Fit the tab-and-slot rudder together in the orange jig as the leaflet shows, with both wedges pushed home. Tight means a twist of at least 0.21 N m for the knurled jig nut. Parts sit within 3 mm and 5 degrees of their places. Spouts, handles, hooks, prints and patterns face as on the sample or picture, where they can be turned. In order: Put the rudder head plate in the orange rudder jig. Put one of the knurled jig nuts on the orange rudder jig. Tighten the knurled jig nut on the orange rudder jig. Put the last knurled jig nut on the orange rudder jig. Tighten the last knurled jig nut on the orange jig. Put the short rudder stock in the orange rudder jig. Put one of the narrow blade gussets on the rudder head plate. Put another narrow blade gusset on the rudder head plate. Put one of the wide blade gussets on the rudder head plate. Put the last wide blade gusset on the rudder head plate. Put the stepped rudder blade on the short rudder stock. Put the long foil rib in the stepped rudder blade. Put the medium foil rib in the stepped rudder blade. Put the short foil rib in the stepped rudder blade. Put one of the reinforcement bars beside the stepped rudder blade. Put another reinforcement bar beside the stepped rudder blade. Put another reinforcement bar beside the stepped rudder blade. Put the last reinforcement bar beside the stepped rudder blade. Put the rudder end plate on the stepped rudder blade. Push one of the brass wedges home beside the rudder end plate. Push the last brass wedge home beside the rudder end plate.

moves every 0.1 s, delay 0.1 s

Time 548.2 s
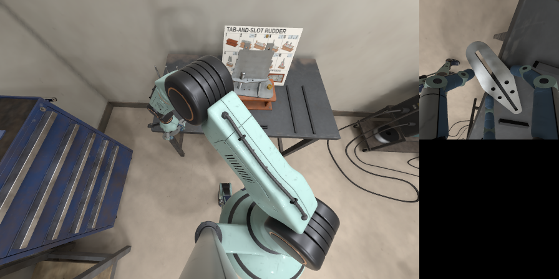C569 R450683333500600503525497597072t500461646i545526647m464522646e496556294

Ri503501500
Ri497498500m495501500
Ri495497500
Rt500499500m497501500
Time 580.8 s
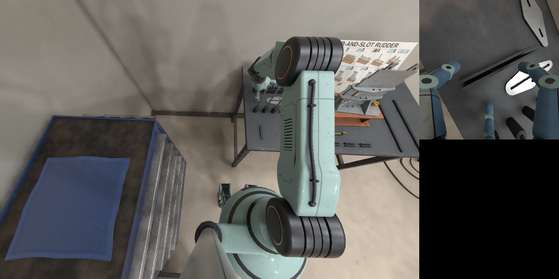C569 R582673401541586530557501418114t500435647i556533646m443533646e555559318

R544486498499517500500
R551490498499520501500
R546493498500518500500
R529502498500512499500
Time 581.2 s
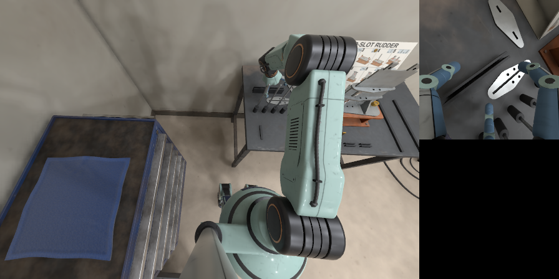C569 R598666400546587520539501408114t500435647i556533646m444533646e562559318

R513509499
R504509500500502499500
hold
R500501500500500500500
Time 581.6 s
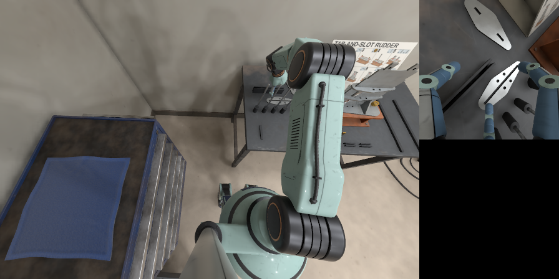C569 R606668399548586515528501404114t500435647i556533646m444533646e565564319

hold
hold
R500506500
R500512500
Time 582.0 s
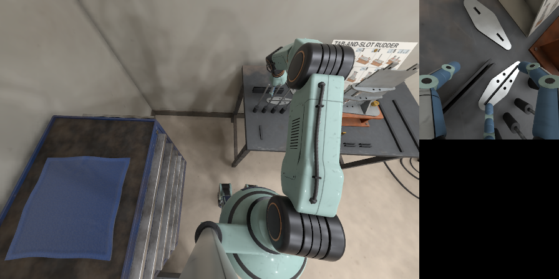C569 R606669399548586515528501404114t500435647i556533646m444533646e565564320

R500513500
R500510500501499500500
hold
R500502499
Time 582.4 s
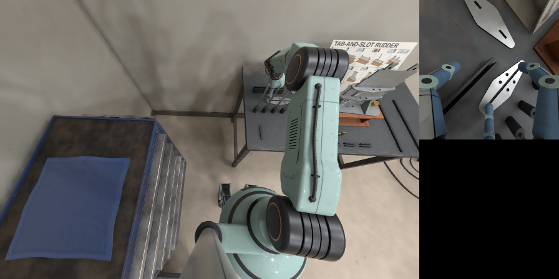C569 R606674399548586515528501404114t500435647i556533646m444533646e566567320

hold
R500500500
hold
R500502500
R500505500
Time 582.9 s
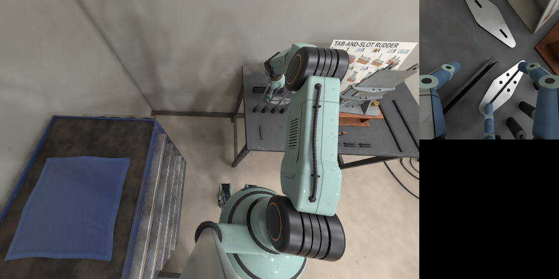C569 R606674399548586516529502404114t500435647i556533646m444533646e566567320

R500506500499501501500
R500499500500500500500m499500501
hold
hold
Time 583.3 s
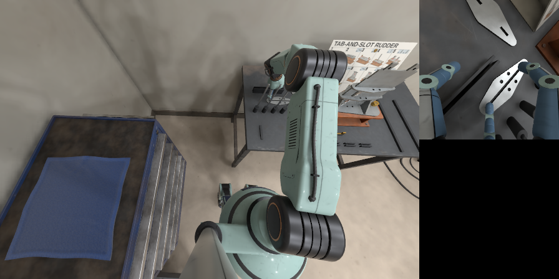C569 R606675399548587515528501404113t500435647i556533646m445532646e566568321

hold
hold
hold
R494501501500499500500
R488502502500498500500
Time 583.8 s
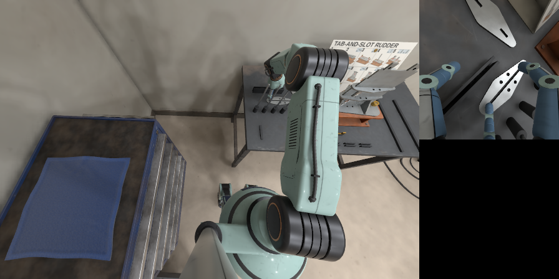C569 R606674399548586516529501404114t500435647i556533646m444533647e566567321

R484502502500496500500m498499499
R483502502500495500500
R481501503500494500500
R480501503500493500500m494499499
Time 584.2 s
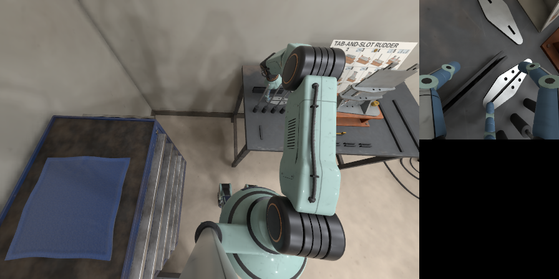C569 R600675400547586518534501406112t500435647i556533646m448533647e563566321

R480501502500492500500m494499499
R480500502500491500500m493500500
R480499502500490500500m498501500
R480500503500489501500m501501500
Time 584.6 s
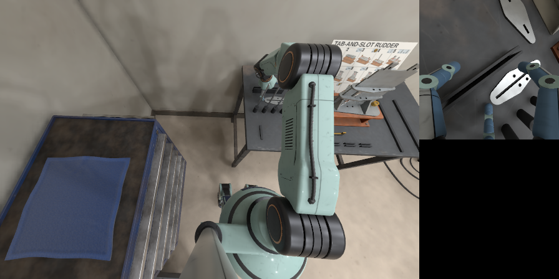C569 R591675401545586523545500411115t500435647i556533646m442532646e559564320

R480500502500489501500m503500500
R482500502500490500500
R486500501500493500500
R491500500500495500500
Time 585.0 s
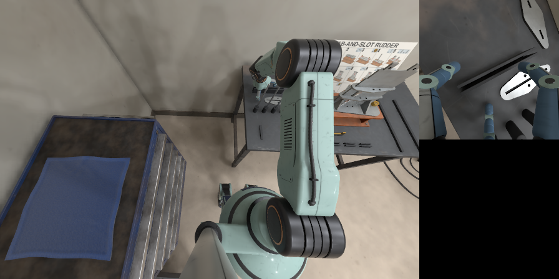C569 R582675402540587530559501419114t500435647i556533646m443532646e556561319

R496500500
hold
hold
hold
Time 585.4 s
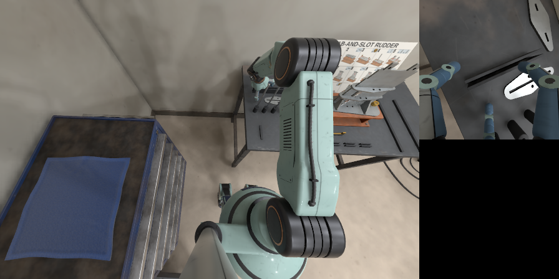C569 R580675402539587532562501422114t500435647i556533646m443532646e555561319

R500490500
R504482500
R520481500500504500500
R536486500500507500500
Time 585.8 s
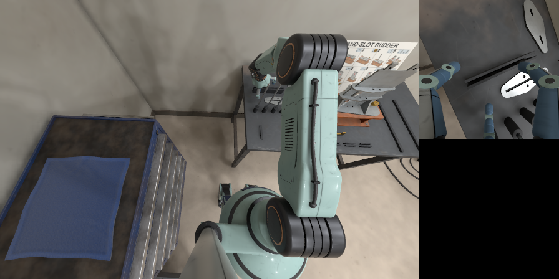C569 R582670403539587532562501421114t500435647i556533646m443532646e555558318

R543489501501508500500
R539493500501507500500
R524502499500504500500
R510508500500502500500
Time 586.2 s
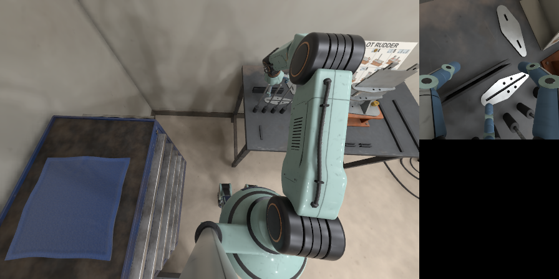C569 R598666402542586528553502415114t500435647i556533646m444532646e563557317

R502508500
hold
hold
hold
R500506500
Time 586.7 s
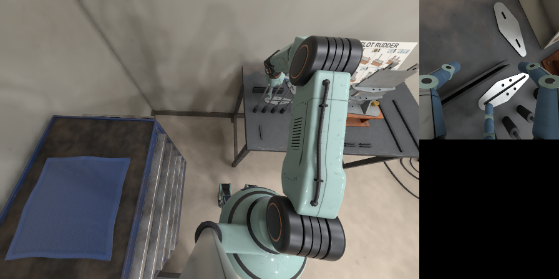C569 R599669402542587527552502415114t500435647i556533646m444532646e564560318

R500512500
R500513500
R500510500499500499500
R500506500
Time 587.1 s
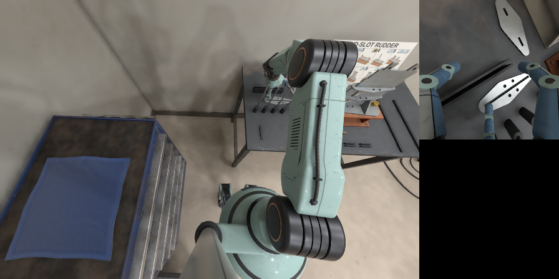C569 R599673402542586527552502415114t500435647i556533646m444532646e564562319

hold
hold
hold
R500501500
R500503500
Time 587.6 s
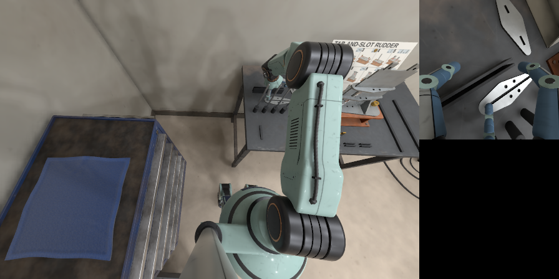C569 R599674402543586527552500415114t500435647i556533646m444532646e564564319

R500505500
R500500500m500500501
hold
hold
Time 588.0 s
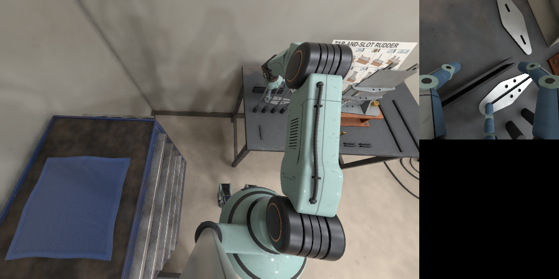C569 R599674402543586526552500415114t500435647i556533646m444532646e564564320

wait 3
R495501500501500500500m499500500
R488501499
R484501499501499501500
R482501500
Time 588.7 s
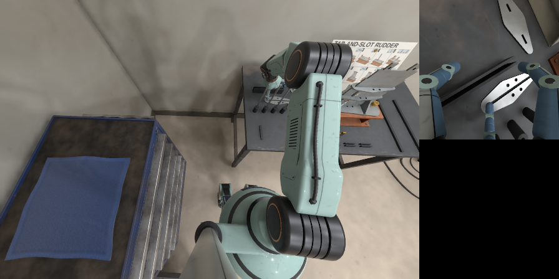C569 R597675402543586527552501415113t500435647i556533646m446533647e563563320

R482501500m496500499
R481501499500498500500
R480500499500496500500m499500500
R480500500500494500500
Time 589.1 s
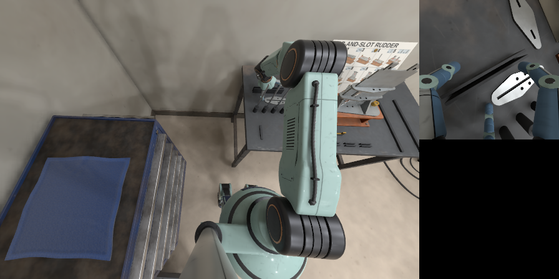C569 R589675402541587528554502416115t500435647i556533646m443532646e559562319

R480500500500493500500m501500500
R480500500500493500500
R479500500500493500500
R479500502500492500500
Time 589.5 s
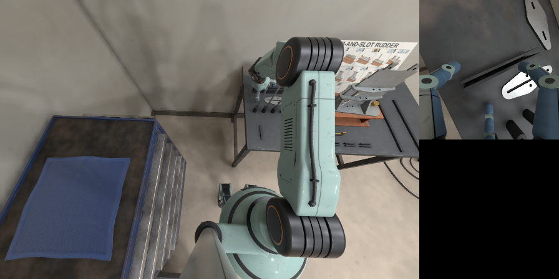C569 R580675402539586532562501421114t500435647i556533646m443532647e555560319

R480500504500493500500
R481500506500493500500
R481500507500494500500
R482500507500496501500
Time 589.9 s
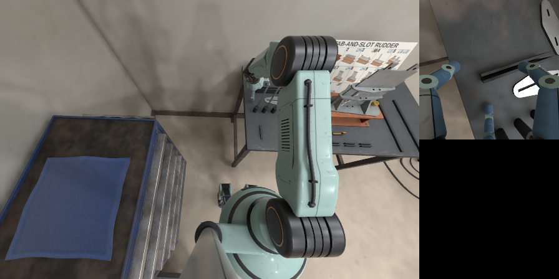C569 R571675403535586536570501429114t500435647i556533646m444532646e552559318

R483500507
R484500508
R488500508
R491500507
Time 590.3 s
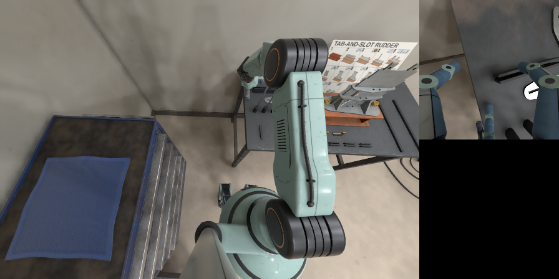C569 R564675407533587537573502431114t500435647i556533646m444532646e548561319

R495500504
hold
hold
R501491500
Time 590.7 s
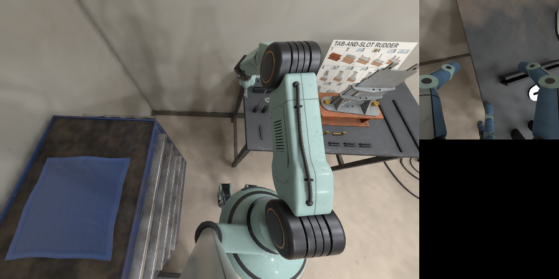C569 R561675408533587537573502431114t500435647i556533646m444532646e547563320

R504482500
R520482497500505500500
R537488494500509500500
R549491492500512500500
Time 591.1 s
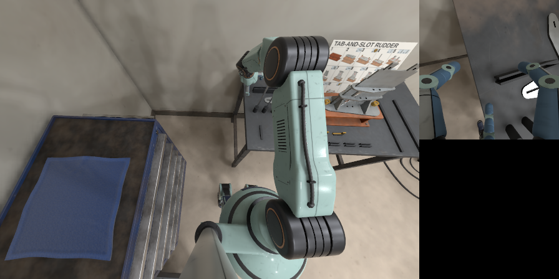C569 R565669408534587536571502429114t500435647i556533646m444532646e549559318

R553493491500513499500
R549494492500512499500
R539497494500510499500
R524504497500506499500
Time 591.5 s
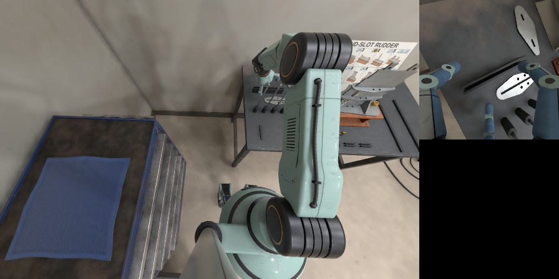C569 R586666404540586530557502418114t500435647i556533646m444532646e558557317

R509510499
R502508500
hold
hold
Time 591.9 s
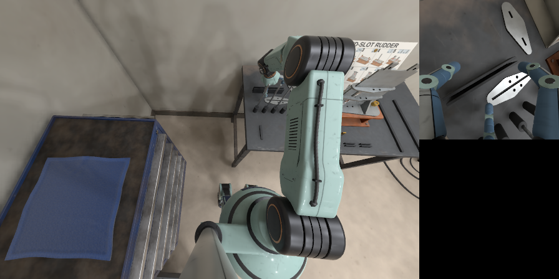C569 R593669403543586528553501415114t500435647i556533646m444532646e561560318

R499500500
hold
hold
R510494498
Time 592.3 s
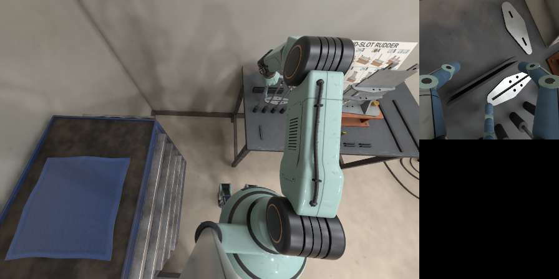C569 R593669403543586528553501415114t500435647i556533646m444532646e561560318

R519491496499501501500
R517498497
R510507498
R504507500
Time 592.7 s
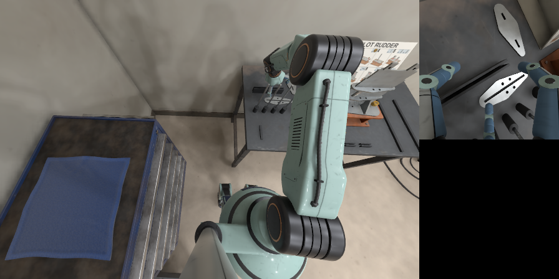C569 R599668402542587527552501414114t500435647i556533646m444532646e563559318

R501503500
hold
hold
R500505500
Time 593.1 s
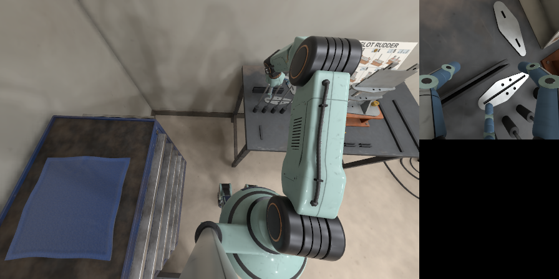C569 R599669402542587527552501414114t500435647i556533646m444532646e564560318

R500511500
R500513501
R501510500501499499500
R500506500
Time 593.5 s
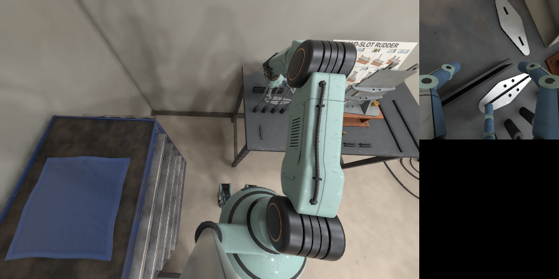C569 R599673402542587527552501415114t500435647i556533646m444532646e564562319

R500502500500500500500
hold
hold
hold
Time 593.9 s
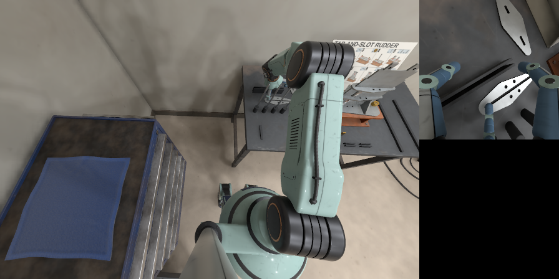C569 R600674402542586527552501415114t500435647i556533646m444532646e564563319

R500502499
R500505499
R500506500
R500500500
R501499501m498500501
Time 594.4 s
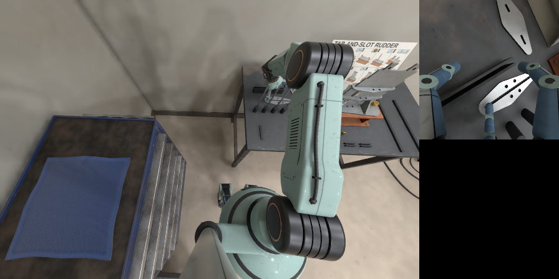C569 R599675402542587527552501415113t500435647i556533646m445533646e564564320

hold
hold
hold
hold
R494501500
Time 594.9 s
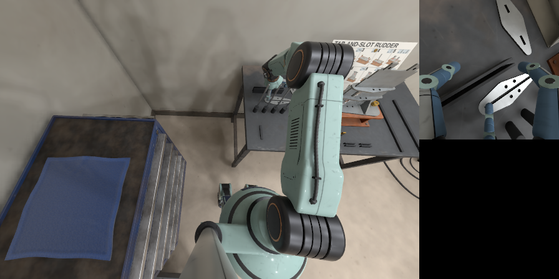C569 R600674402542586527552501415114t500435647i556533646m444533647e564563319

R488501500
R484501500
R482501501
R481501501500499500500m497499499
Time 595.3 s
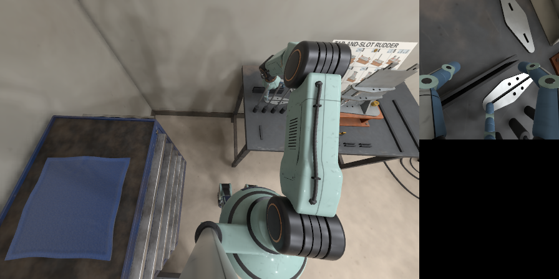C569 R595675402543586527552501415113t500435647i556533646m446534647e562563319

R481501500500498500500m496498499
R480500500500496500500m494498499
R479500501500495500500
R479500501501494501500m494498499
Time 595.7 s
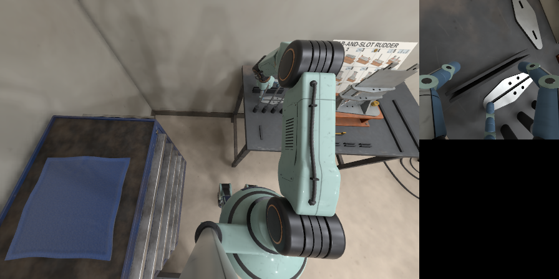C569 R587675402542586528556500417113t500435647i556533646m447533647e558562319

R480501500501493501500m495499499
R479500500500492500500m500501500
R479500501500492500500m502501500
R479500501500493500500m503501501
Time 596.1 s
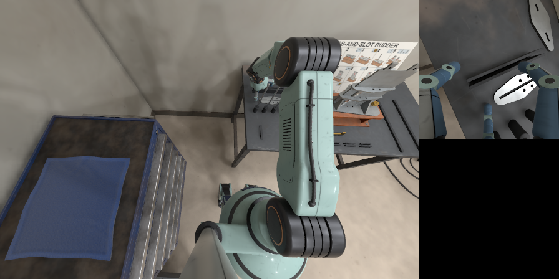C569 R578675402538586533564501423115t500435647i556533646m441531646e554560319

R480500502500494500500
R481500504500495500500
R482500506500496500500
R484500509
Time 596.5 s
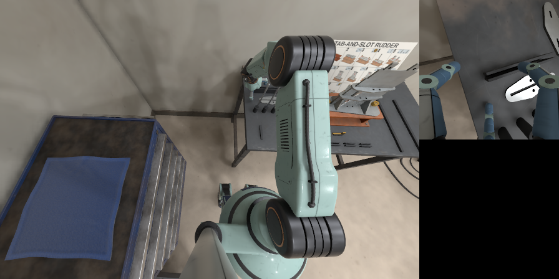C569 R569675404535586537571501429114t500435647i556533646m444532647e550559318

R486500511500499500500
R489500510
R491500508
R495500504
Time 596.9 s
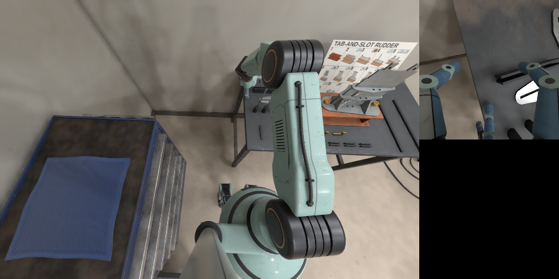C569 R563675408535586537572501431114t500435647i556533646m444532647e547562319

hold
hold
R501491500
R504482500500501501500
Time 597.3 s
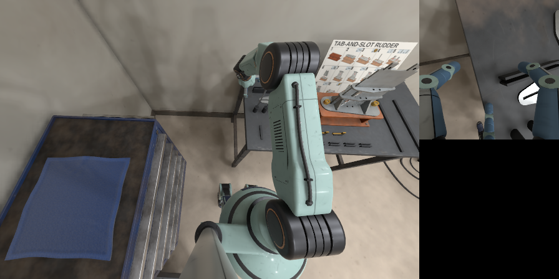C569 R561675409534586537572501431114t500435647i556533646m444532647e547563320

R519482497500505501500
R536489492500509500500
R546491490500511500500
R550492490499513501500
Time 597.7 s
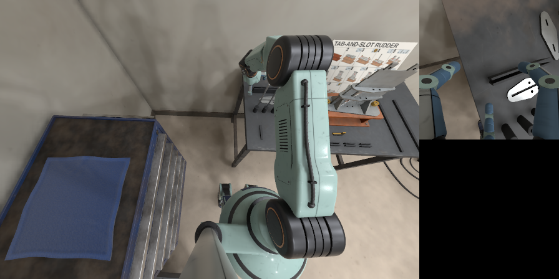C569 R570668407536586535567502426114t500435647i556533646m444532647e551558318

R546494491499512500500
R539498492500510500500
R523505495
R509510498500502499500
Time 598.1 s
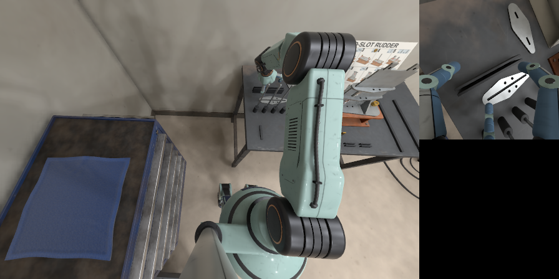C569 R589666403541587528554502416114t500435647i556533646m444532647e559557317

R502508500
hold
hold
hold
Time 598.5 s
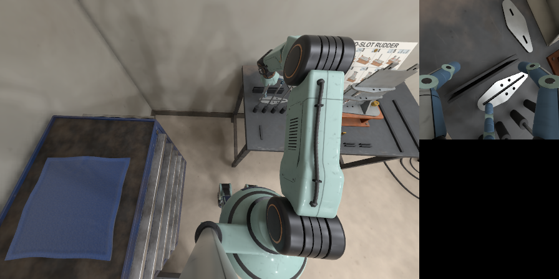C569 R592669402542586527552501415114t500435647i556533646m444532647e560559318

R499506500
R498512500
R499513500
R499510500
